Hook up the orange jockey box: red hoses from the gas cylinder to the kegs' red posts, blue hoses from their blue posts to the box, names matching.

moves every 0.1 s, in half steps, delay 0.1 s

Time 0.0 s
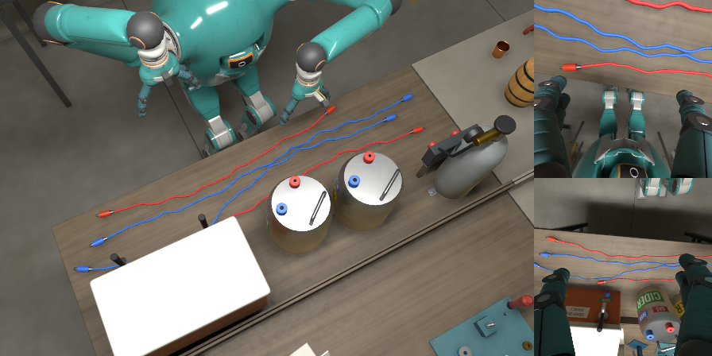C568 R443745405500600501582499557126t500425646i512574647m488574647e382716437 L528794427499600500418499443126t500575645i512426647m488426647e581744480

hold
R499494502 L500494500
R499482502e501474520 L500480500e501500496
R499466504498500499500e501450530 L499464502498500499500e499490497
R499454504e503440533 L499452502e496474500
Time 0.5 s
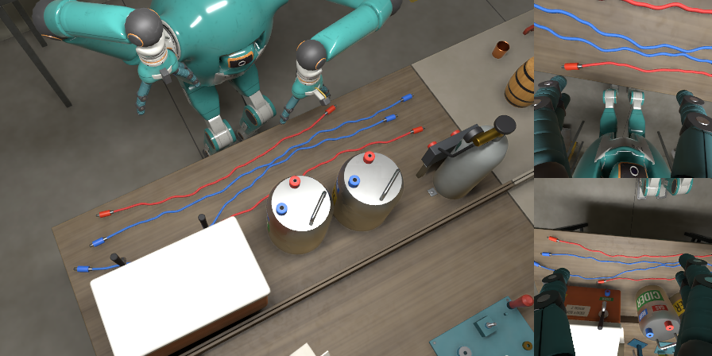C568 R443740406501600500582499557126t500425646i512574647m488574647e383710441 L528789427499600499418499443126t500575645i512426647m488426647e581743480

R497446503498500499500e507440528 L499444502499500497500e491468501
R497446501e503444520 L498446499e490464505
R499452502e500448513 L498452499e488460508
R499458502e498450512 L499456502500500500500e489460511
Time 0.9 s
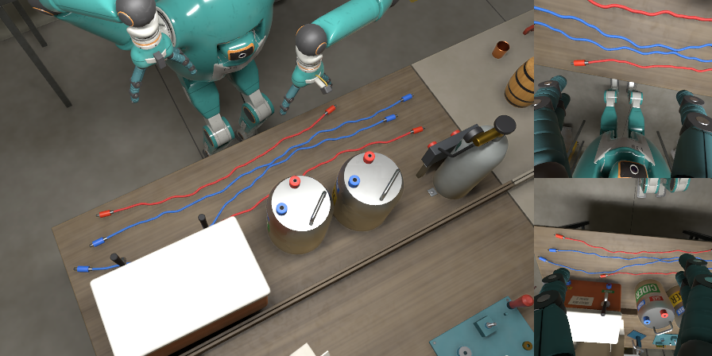C568 R442728407501600499583499556126t500425646i512574647m488574647e384697446 L528777427501600498418499443126t500575645i512426647m488426647e579735481

R499460502498500499500e497450514 L501460503498500499500e489460513
R499458502e498448512 L499460502e486458516
R499460502e498448510 L499460502e483458517
R503464499e502450507 L500462500e478460518
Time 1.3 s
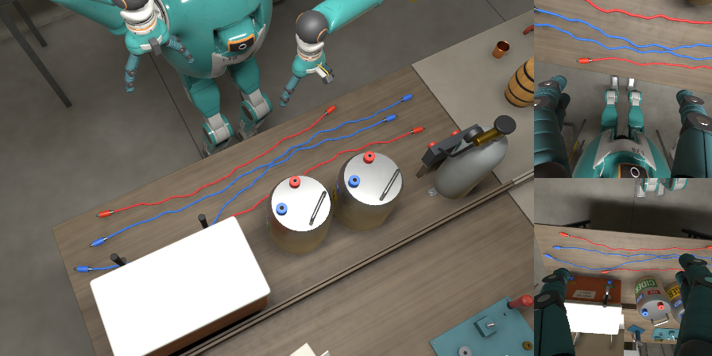C568 R442719407501600498583500556126t500425646i512574647m488574647e383686448 L528767428501600497418499443126t500575645i512426647m488426647e576725484

R504470495502500501500e506454502 L501472498502500501500e476466519
R505484491504500501500e508458501 L503488497504500501500e473474520
R509500488504498501500e511476493 L504506495503500503500e484496509
R507508492e508496490 L501512496
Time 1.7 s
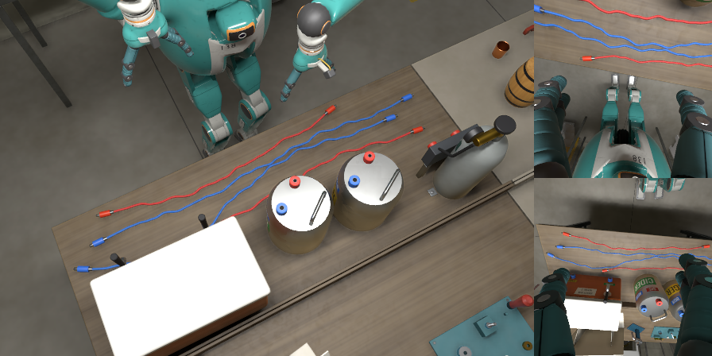C568 R443714406501600500582499557126t500425646i512574647m488574647e385677449 L528763427500600499418499443126t500575645i512426647m488426647e570719488

R504508495502500501500 L503512499502500501500
hold
L497488501
R497498503t500502500i500498500m500498500 L499496504t500497500i500503500m500503500
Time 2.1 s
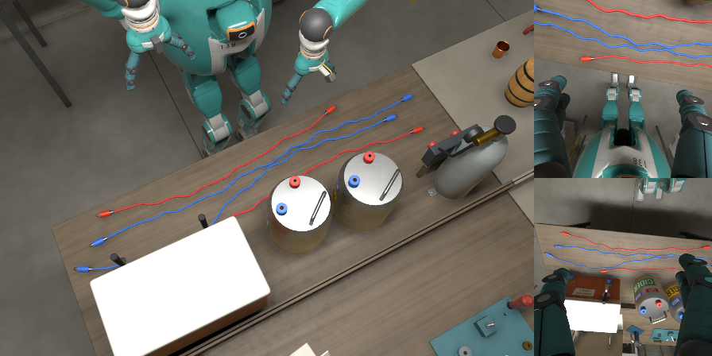C568 R443715405500600501582499557126t500425646i512574647m488574647e386678447 L528765427499600500418499443126t500575645i512426647m488426647e571721487

R499508491505502493500t500511500i500489500m500489500e487512482 L519502513500490506500t500489500i500511500m500511500
R500518477510502485500t500512500i500488500m500488500e473530462 L541508526503478516500t500488500i500512500m500512500
R503526469514502475500t500511499i500489499m500489499e469538458 L556510540502470524500t500489500i500511500m500511500
R505534463518502470500t500508499i500490499m500490499e468542460 L564516552502464529500t500492500i500511500m500511500
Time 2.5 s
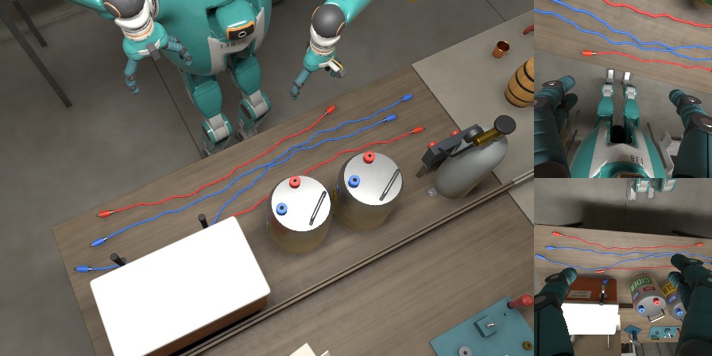C568 R444719401511599508582486555107t500437646i512561647m488561647e381683441 L536767432488599500427492432108t500563646i512438647m488438647e579724496

R509536465518502470500t500506500i500489500m500489500 L565512554501462530500t500494500i500511500m500511500
R511538464516504470500t500506500i500488500m500488500 L561512553501460530500t500495500i500511500m500511500
R516542463516506468500t500506500i500487500m500487500 L555514553502460529500t500494500i500511500m500511500
R518544464516508468500t500507500i500488500m500488500 L551514551502460529500t500493500i500511500m500511500
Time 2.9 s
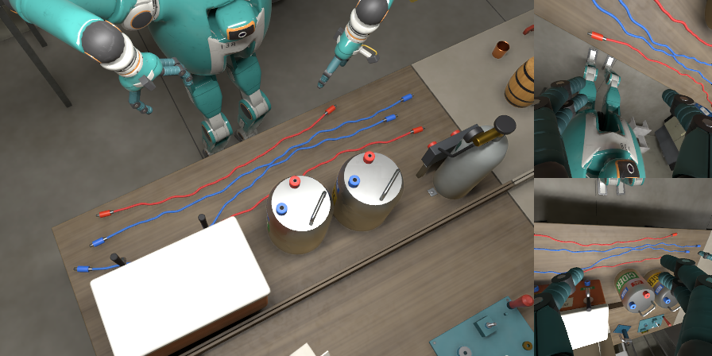C568 R447728393535592520577460549086t500445646i512548647m488548647e376692433 L549770444467594494454479414088t500556646i512451647m488451647e591731517

R516546468516510470500t500508500i500488500m500488500 L548514548500460528500t500492500i500511500m500511500
R516546470514510469500t500508500i500488500m500488500 L546514547500460528500t500492500i500511500m500511500
R515548471512510468500t500509500i500488500m500488500 L542512543500460528500t500491500i500512500m500512500
R512550473512512468500t500509500i500488500m500488500 L540512541500460528500t500491500i500512500m500512500
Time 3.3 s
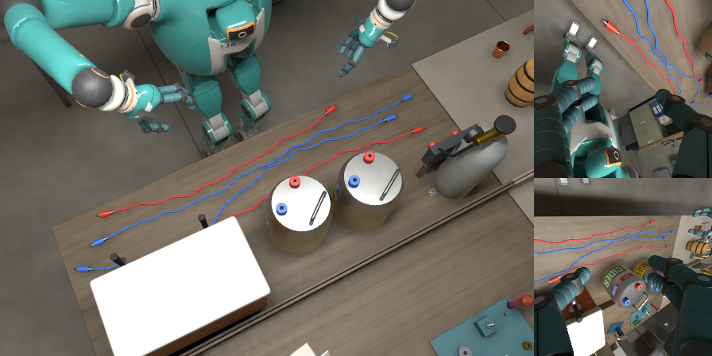C568 R451739386557578526568438538063t500454646i512534647m488534647e371701428 L559773454451585482489473404066t500547646i512464647m488464647e596735538

R507550475512514468500t500509500i500489500m500489500 L537514537500460528500t500491500i500512500m500512500
R505552476512516468500t500511500i500495500m500495500 L534514534500458528500t500490500i500506500m500506500
R501554479511518470500t500512500i500495500m500495500 L533514532500458528500t500488500i500506500m500506500
R498554482509518471500t500512500 L532514529499460525500t500488500
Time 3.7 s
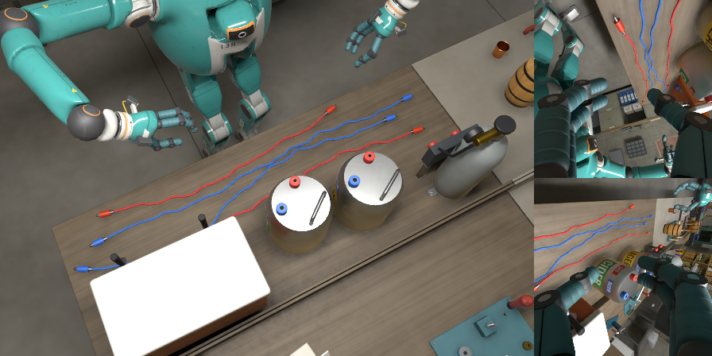C568 R453750381576560524555420524042t500466646i512525647m488525647e363712426 L567775461442574465525475407044t500535646i512474647m488474647e595735557

R497552486509520471500t500502500 L531514525499460525500t500498499i500503499m500503499
R496554488508522473500t500508498i500492498m500492498 L528514521499458525500t500491498i500508498m500508498
R495552492507524475500t500504500i500499500m500499500e463554514 L528516517501458526500t500497500i500501500m500501500
R494552493509524476500t500508498i500496499m500496499e466552517 L527516512501458526500t500491498i500505499m500505499
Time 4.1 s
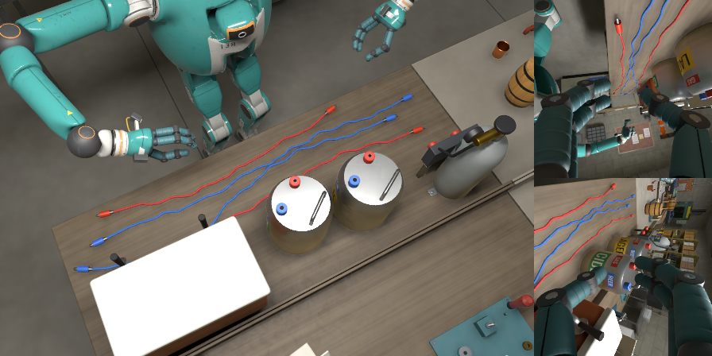C568 R452762378590541513540409510028t500474645i512519646m488519646e354724428 L573779465443562446557483420029t500526645i512480646m488480646e591732570

R498550495509524476500t500501501i500504501m500504501 L527516508500458523500t500498501i500497501m500497501
R500552496508526478500 L526520505502458524500t500499500
R501548496508528479500t500499501i500503501m500503501 L527514502502458524500
R501552498509530482500 L524518498502456524500
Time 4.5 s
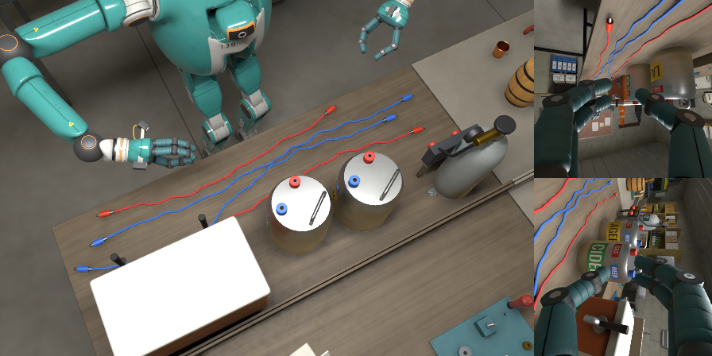C568 R452773377597524496524403497030t500476646i512522647m488522647e348737432 L580782466453553429582497443029t500524645i512478647m488478647e588729576

R508550496508530484500 L524518494501456522500
R515550495509532486500 L524520492503456520500
R522550493511532489500 L523522489503456520500
R529550492514532490500 L521524489503456520500
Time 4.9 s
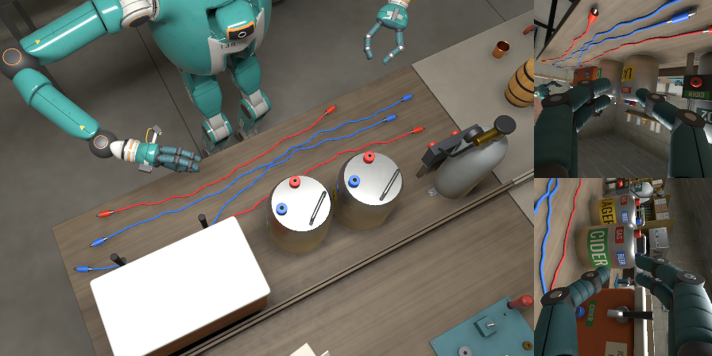C568 R455784376596515474511402486030t500476646i512523647m488523647e345755437 L585787464471548417596513474029t500524645i512477647m488477647e586728579

R538550489515532495500 L521526489503456520500
R546552485515532499500 L521528489504454518500
R549550484518530503500 L519528490504454517500
R551546483519530507500 L519528490503454516500
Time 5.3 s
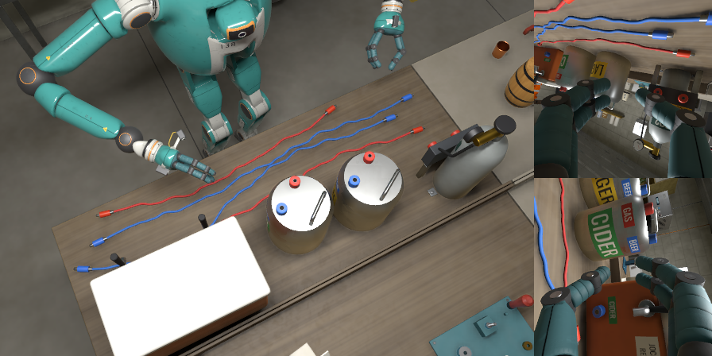C568 R465796372587517455504404472030t500476646i512523647m488523647e350771434 L590793461493548412596528508029t500524645i512477647m488477647e587729579

R547540483519528511500 L519526494502454518500
R537530486520526516500e542502451 L519528501504454518500
R524520492518524522500e539478448 L518526504504454517500
R515510495519522524500 L517522506504456517500
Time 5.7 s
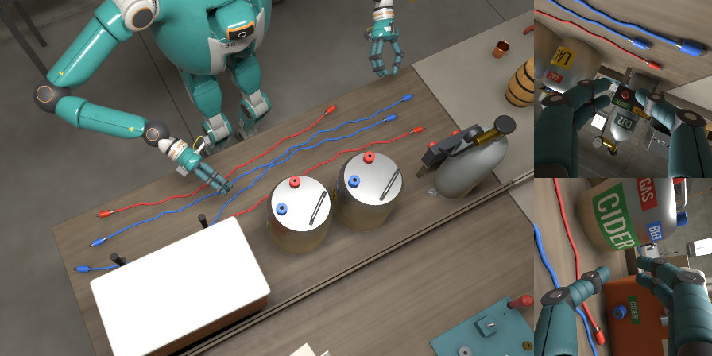C568 R474803369574534442508410457030t500476646i512523647m488523647e360773424 L595799461517550415582540541029t500524645i512477647m488477647e588733576

R509504499518520526500 L515520510506454519500
R504502501517516530500 L517516511506454519500
R498498506517512530500 L517510513508456520500
R497496509519510530500 L517506517508456520500
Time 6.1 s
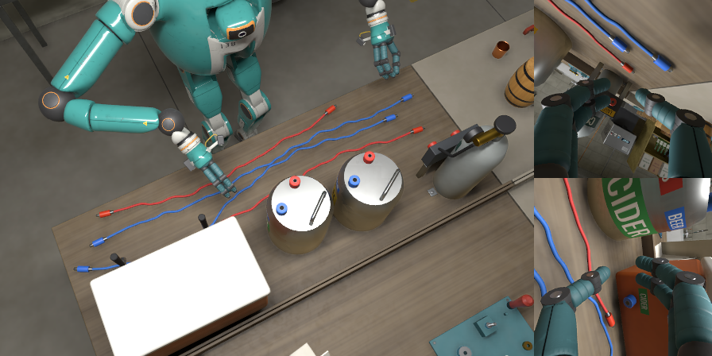C568 R475804370558555440520419444030t500476646i512523647m488523647e367766415 L599803464536559427556548567029t500524645i512477647m488477647e590736573

R490498515518508532500 L511504521509456522500
R484498520518506532500 L511502523511458523500
R477496521518504532500 L507500526513458522500
R472496524516504532500 L502496529513458522500
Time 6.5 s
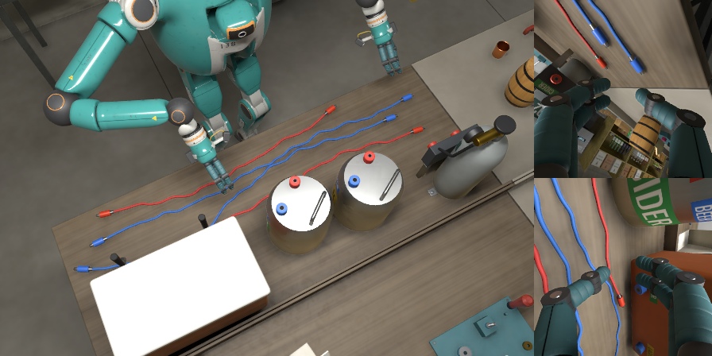C568 R472804374539575447535434433030t500476646i512523647m488523647e374760408 L602804470546571447522549584029t500524645i512477647m488477647e591736569

R467496526516504532500 L499492532515458523500
R464496529519504530500 L493492536516460521500
R459492530518502532500 L488490538516458521500
R457490531518502532500e514464486 L485486539517458523500
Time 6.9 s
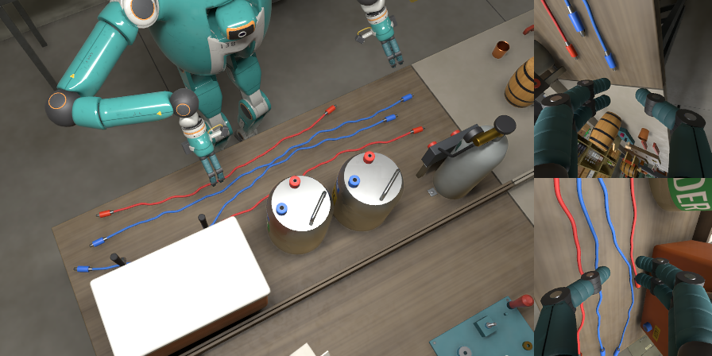C568 R463803381518588457547453425030t500476646i512523647m488523647e377755406 L600802478546584470487540591029t500524645i512477647m488477647e592735566

R454486532518502532500e513460488 L485482541517458523500
R452484531516502532500 L484480543518460522500
R456480526515502529500 L484478537516464519500
R464482523512502524500 L485484529513470516500
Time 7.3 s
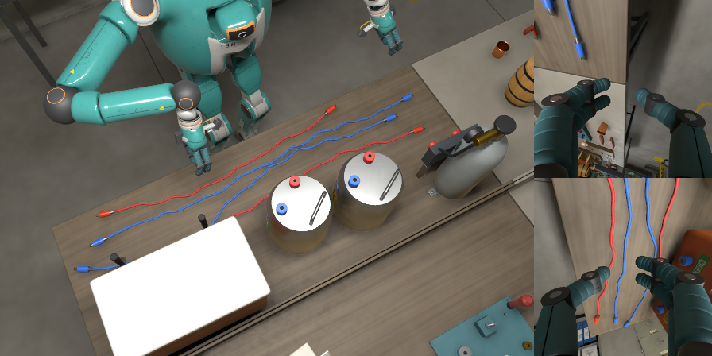C568 R453799388496595468555475420030t500476646i512523647m488523647e380748404 L597798488537593494454523586029t500524645i512477647m488477647e593733563

R478488513507502515500 L489490517509482510500
R492496505
L500500500
L500500500500500500500
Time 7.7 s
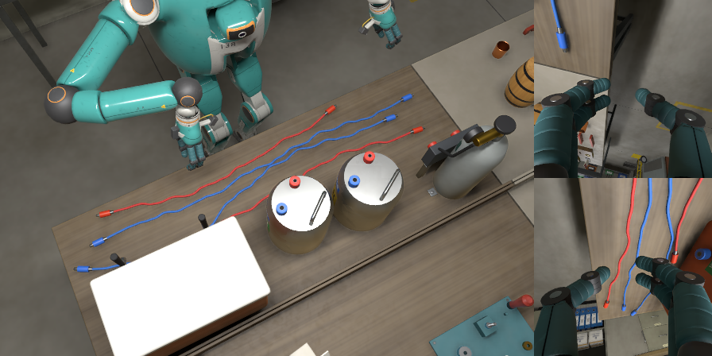C568 R449798390489595471556481419030t500476646i512523647m488523647e381747403 L595797490533595501447517583029t500524645i512477647m488477647e593733562

hold
B501496494
B503489483
L497500497500500500500 B505480471
L496498494 B506475464
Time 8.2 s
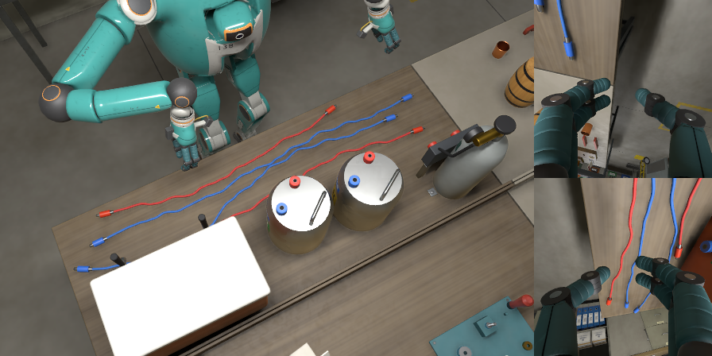C568 R441798388488595471552481416030t500476646i512523647m488523647e372747404 L591797481532595499451518585029t500524645i512477647m488477647e592733552

B506474463
B506477467
B504484476
B502493489
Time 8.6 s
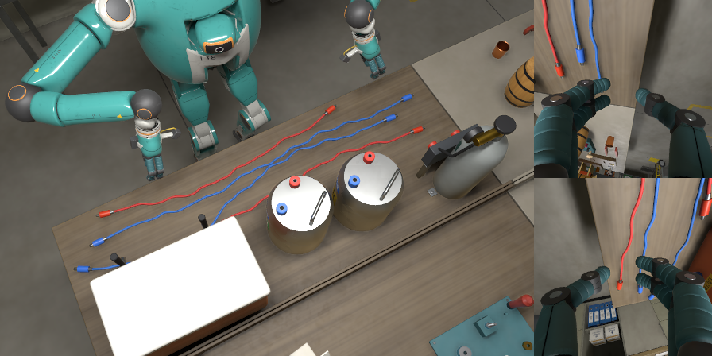C568 R420798382485595473543481412030t500476646i512523647m488523647e355747406 L579797460532595496459517590029t500524645i512477647m488477647e588733532

L503502503
hold
hold
hold
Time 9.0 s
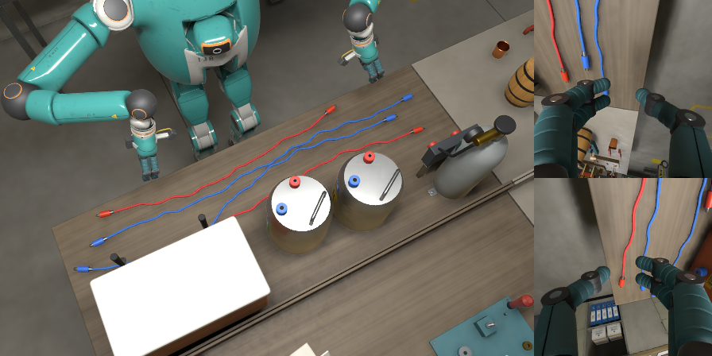C568 R421798382485595473543481412030t500476646i512523647m488523647e354747406 L580797460532595496459517590029t500524645i512477647m488477647e588733531

hold
hold
hold
E501501
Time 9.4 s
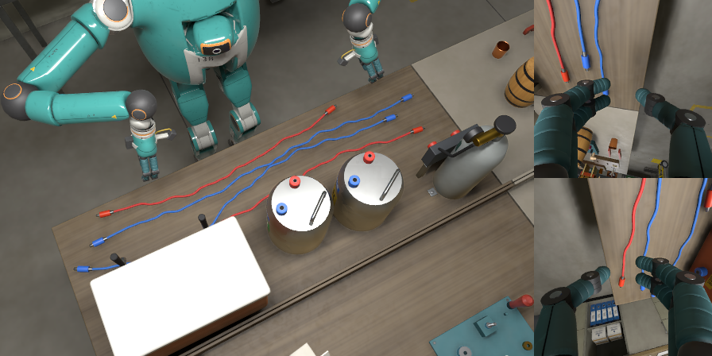C568 R421798382485595473543481412030t500476646i512523647m488523647e354747406 L580797460532595496459517590029t500524645i512477647m488477647e588733531

E510516
E527543
E544569
E549578
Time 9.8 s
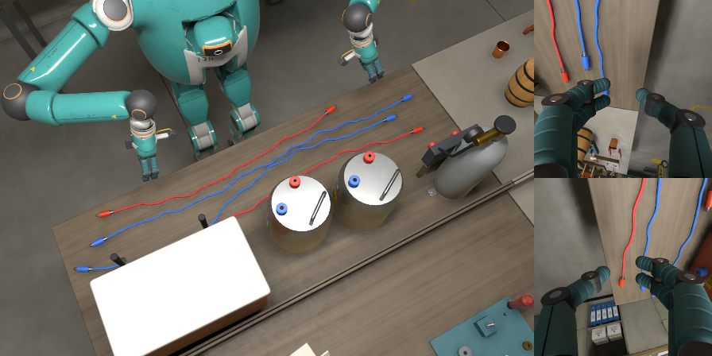C568 R420798382485595473543481412030t500476646i512523647m488523647e354747406 L579797460532595496459517590029t500524645i512477647m488477647e588733531

E540563
hold
hold
hold
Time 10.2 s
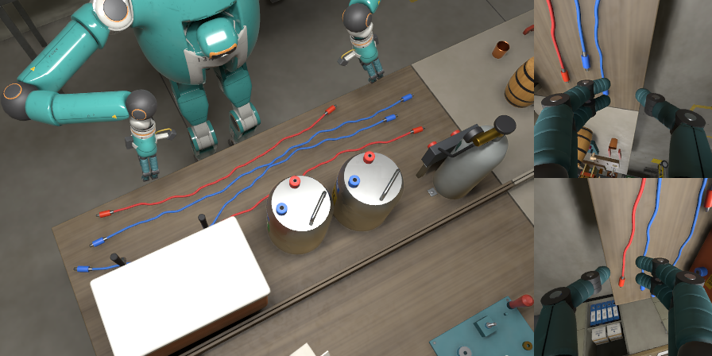C568 R420798382485595473543481412030t500476646i512523647m488523647e354747406 L579797460532595496459517590029t500524645i512477647m488477647e588733531

hold
hold
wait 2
L517504488502502505500
L535510472503506508500
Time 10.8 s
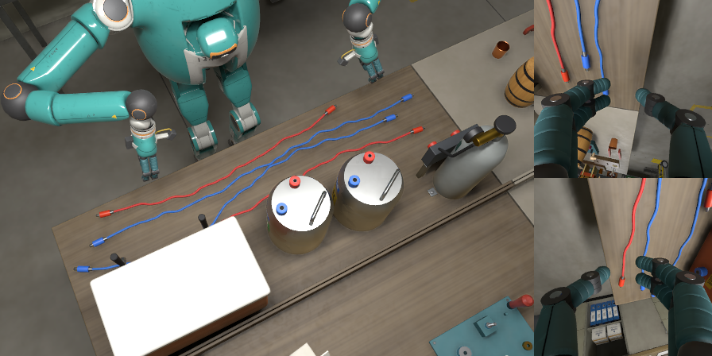C568 R420798382485595473543481412030t500476646i512523647m488523647e354747406 L581797459531595496460516590029t500524645i512477647m488477647e588733531

L552516456503506508500
L563518446503506508500
L567520441503506508500
L565522442501504507500
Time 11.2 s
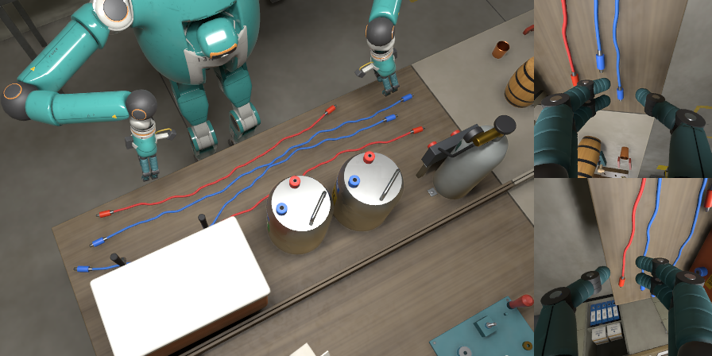C568 R420798382485595473543481412030t500476646i512523647m488523647e354747406 L593801447524597498463511592029t500524645i512477647m488477647e589739523

L565526442502504505500
L563530441502504505500
L559536441500504504500
L555540444500506504500
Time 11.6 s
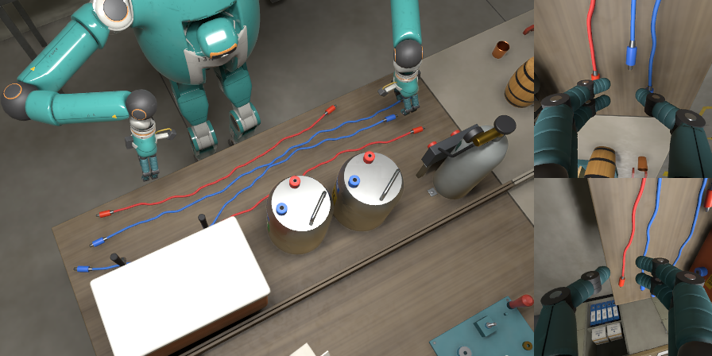C568 R420798382485595473543481412030t500476646i512523647m488523647e354747406 L607808434518598499465508593029t500524645i512477647m488477647e588746510

L542540453502506505500
L528536464
L513520482499502502500
hold
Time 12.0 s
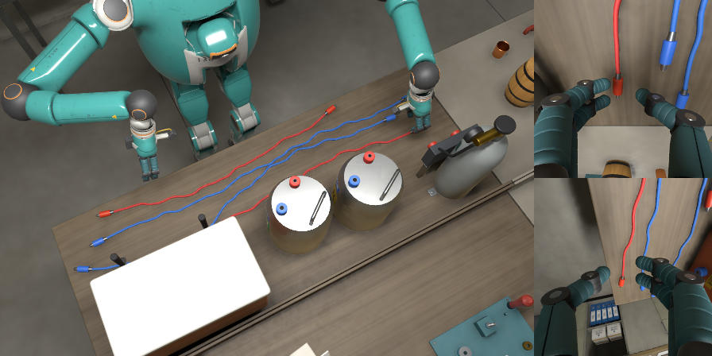C568 R420798382485595473543481412030t500476646i512523647m488523647e354747406 L613816427515599499468505595029t500524645i512477647m488477647e585752499

L500500500
hold
L501502498t500497500i500503500m500503500
L508514497501498498500t500496499i500504499m500504499
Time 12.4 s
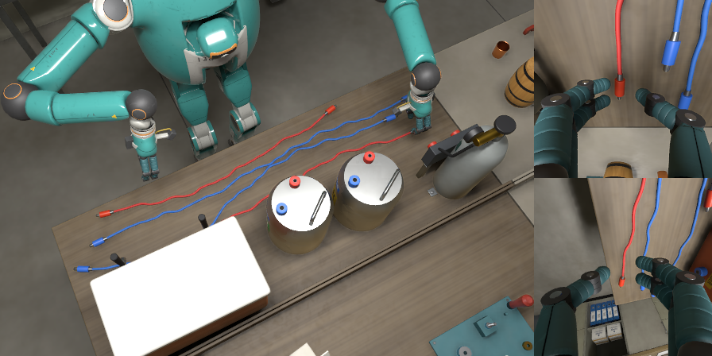C568 R420798382485595473543481412030t500476646i512523647m488523647e354747406 L613816426515599499468506595029t500523645i512478647m488478647e585752499

L513530495t500498500i500502500m500502500e495508487
L513544495t500496499i500504499m500504499
L511546496t500501500i500499500m500499500
L507536499t500501500i500500501m500500501
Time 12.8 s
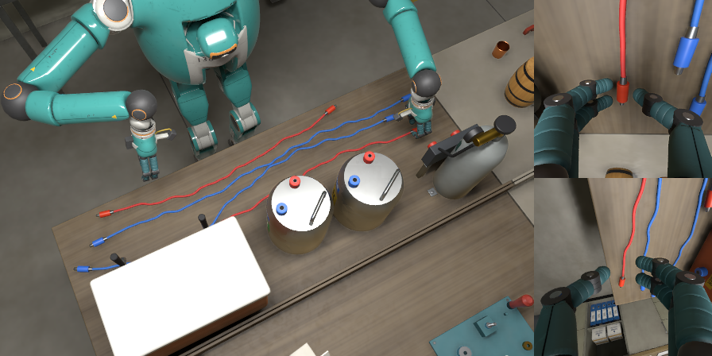C568 R420798382485595473543481412030t500476646i512523647m488523647e354747406 L616824426515599500467505594022t500520645i512481646m488481646e584755496

L504522500t500501501i500499501m500499501
hold
hold
hold
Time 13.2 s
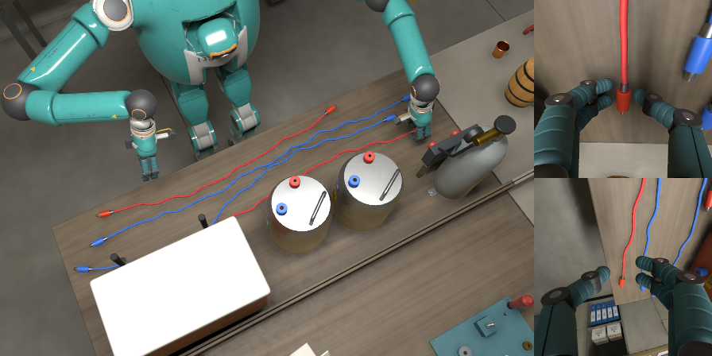C568 R420798382485595473543481412030t500476646i512523647m488523647e354747406 L617827425515599499467506594024t500521645i512480647m488480647e583757496

hold
L500502500t500495500i500506499m500506499
L499502502
Lt500495500i500506500m500506500
Lt500495500i500505500m500505500
L502502501t500499500i500505500m500499500
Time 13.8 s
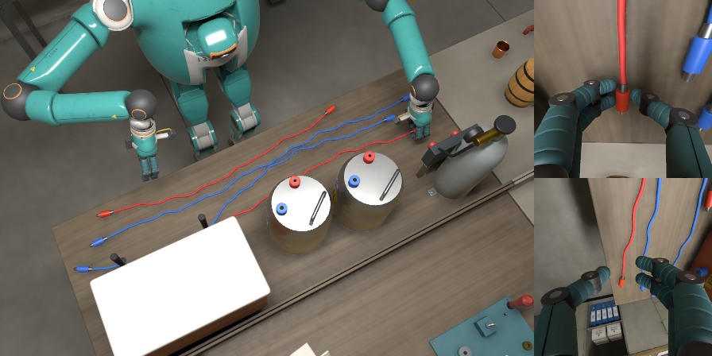C568 R420798382485595473543481412030t500476646i512523647m488523647e354747406 L617827426515599500467506594015t500517646i512485647m488485647e584757496

Li500505500m500499500
Lt500501500i500502500
Lt500489496i500506497m500509497
Lt500480491i500513494m500517494
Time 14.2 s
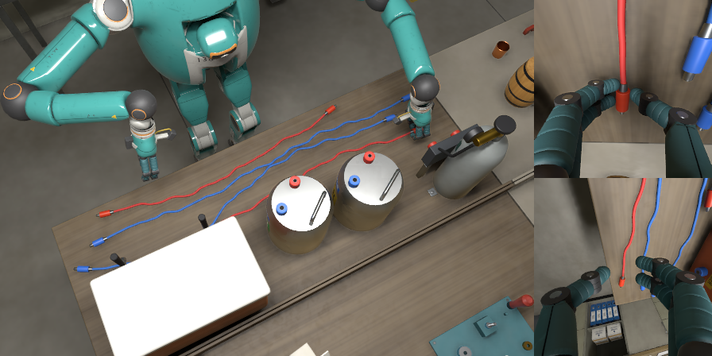C568 R420798382485595473543481412030t500476646i512523647m488523647e354747406 L617827426515599499467506594014t500517646i512488647m488484647e584757496

Lt500473486i500518491m500521491
Lt500475487
hold
hold
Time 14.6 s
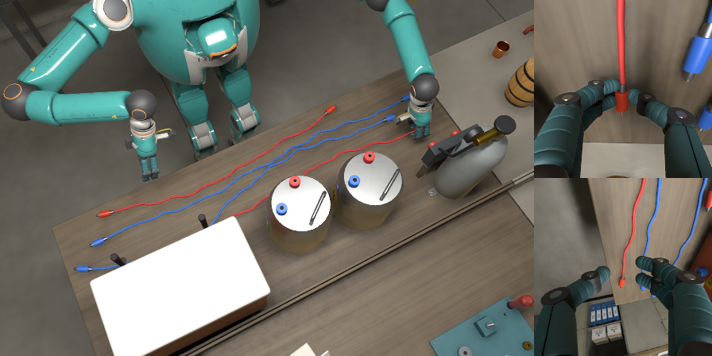C568 R420798382485595473543481412030t500476646i512523647m488523647e354747406 L617827426515599499467506594009t500513645i512489646m488486647e584757496

R522504495504496500500e517500488 L509494504
R546512491507492499500e538502476 L517488510
R569516486508492497500e558516465 L526484515
R584522482508492497500e576518461 L530486521
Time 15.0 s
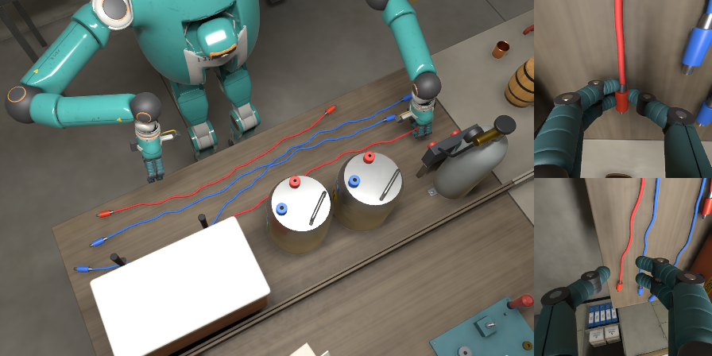C568 R427800381487596475546484413030t500476646i512523647m488523647e362749401 L619826427515599499467506594009t500513645i512489646m488486647e584755497

R592524479507492499500e584512462 L536488526
R592520477505494498500e585512469 L542486529
R591524476505494498500 L545492532
R589526475505494498500 L545496532
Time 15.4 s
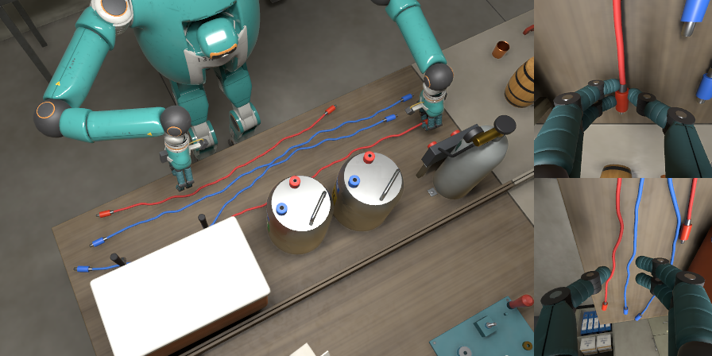C568 R448805376489597480551489414030t500476646i512523647m488523647e381753394 L628823433515599499467506594009t500513645i512489646m488486647e585754500

R591526472504494497500 L543496531
R590526467504494497500 L543498531
R586528463505492498500 L541498530
R578528457505492498500 L535498525
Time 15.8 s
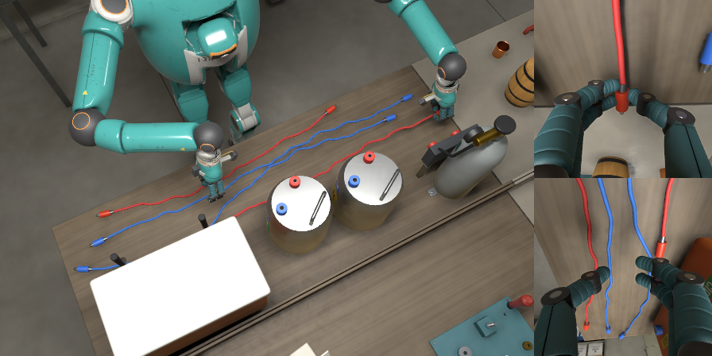C568 R467811370490598484554492417030t500476646i512523647m488523647e401757392 L637822440515599499467506594009t500513645i512489646m488486647e586754501

R562526454505494498500 L526500519
R539520459504494497500 L518500513
R518512475 L510500507
hold
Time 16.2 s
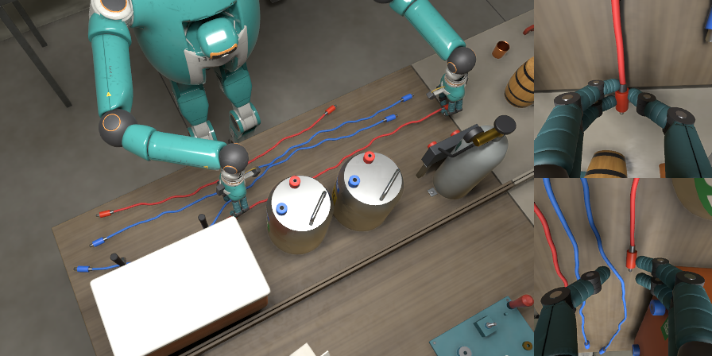C568 R479816361492599487558495419030t500476646i512523647m488523647e413758393 L643822444515599499467506594009t500513645i512489646m488486647e586754501

R500500500
hold
R500504500500502500500t500503500i500497500m500497500
R504518495500508500500t500504499i500497499m500497499
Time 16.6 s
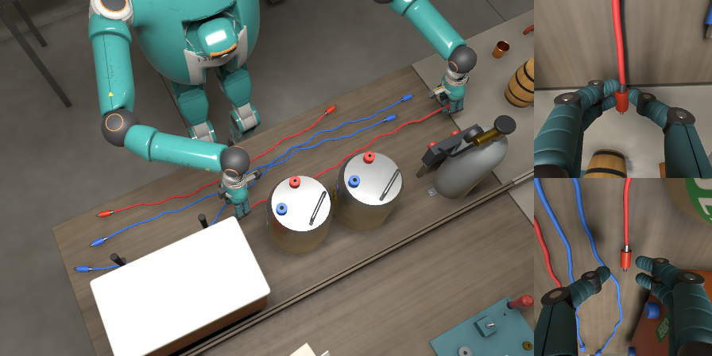C568 R479816361492599487558494419030t500476646i512523647m488523647e413758393 L643822444515599499467506594009t500513645i512489646m488486647e586754501

R510534494500514500500t500502500i500498500m500498500
R508546493500512500500t500504499i500496499m500496499
R502548492500508500500t500500501i500499500m500499500
R498538495
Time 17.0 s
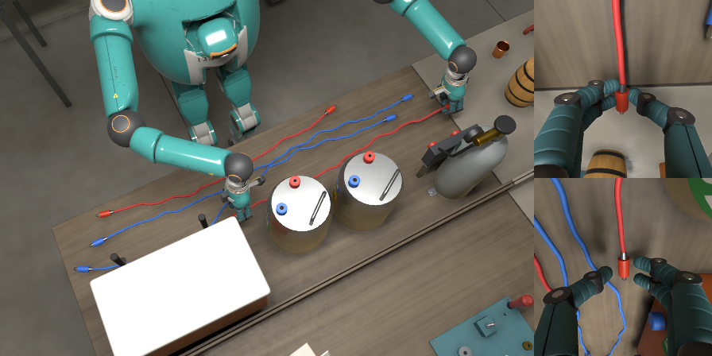C568 R481824360491599488552494415022t500480645i512519646m488519646e416763394 L643822444515599499467506594009t500513645i512489646m488486647e585754501

R499524497
R499510497
Ri500501500m500501500
Rt500500499
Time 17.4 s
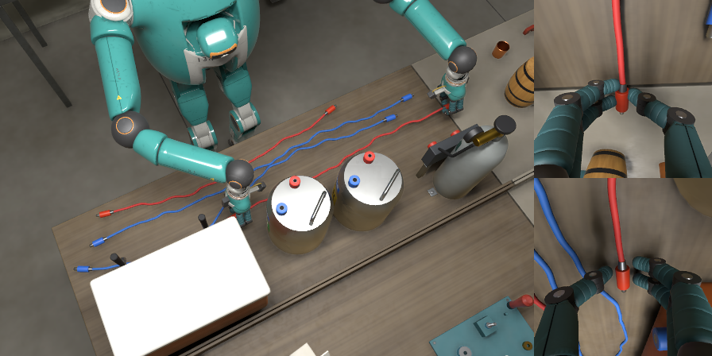C568 R481828359491599488551494414023t500479646i512519646m488519646e416764395 L643822444515599499467506594009t500513645i512489646m488486647e585754501

hold
Rt500505499i500496500m500496500 L500500500
Rt500504500
Ri500496500m500496500
Rt500504500i500496500m500496500
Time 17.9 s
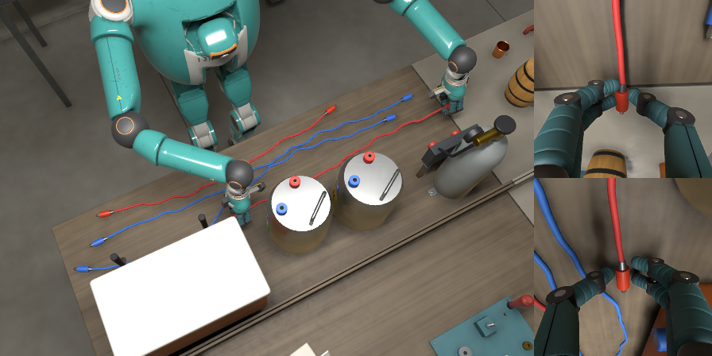C568 R480828359491599488551494414017t500482645i512516646m488516646e416764395 L643822444515599499467506594009t500513645i512489646m488486647e586754501

Rt500504500i500496500m500496500
Rt500502500i500496500m500495500
Rt500499500i500496500m500501500
Ri500495500
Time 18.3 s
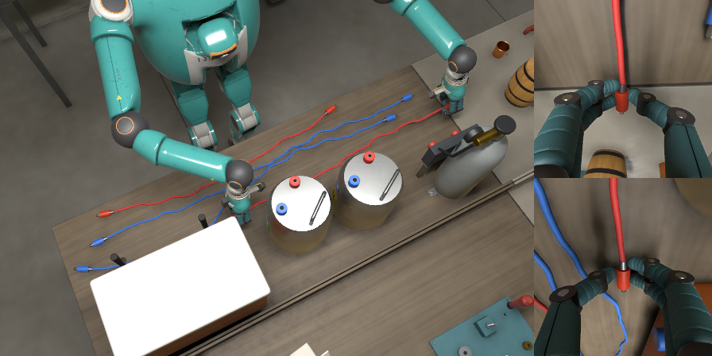C568 R480828359491599488551494414013t500484646i512513647m488515647e416764395 L643822444515599499467506594009t500513645i512489646m488486647e586754501

Rt500499500i500495500
Rt500510497i500495498m500491498
Rt500519492i500489494m500484494
Rt500526487i500483491m500479491
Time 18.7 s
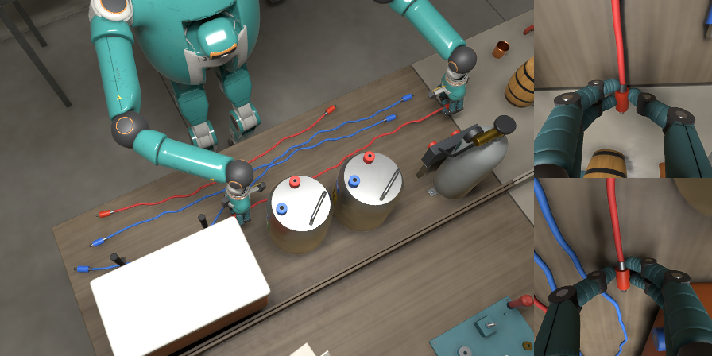C568 R480828359491599488551494414010t500485645i512511647m488514647e416764395 L643822444515599499467506594009t500513645i512489646m488486647e586754501

Ri500482491m500480491
hold
R497500501
hold
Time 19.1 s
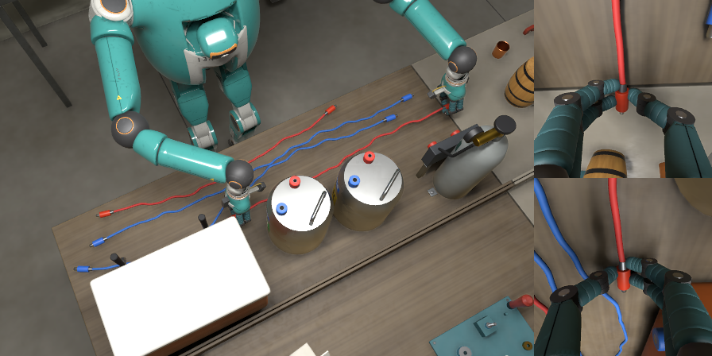C568 R480828359491599488551494414009t500486644i512511646m488514646e416764395 L643822444515599499467506594009t500513645i512489646m488486647e586754501

hold
hold
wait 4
R505484504500504491500 L495484497500506500500
R508464511500508480500e464488492 L486468496500516500500
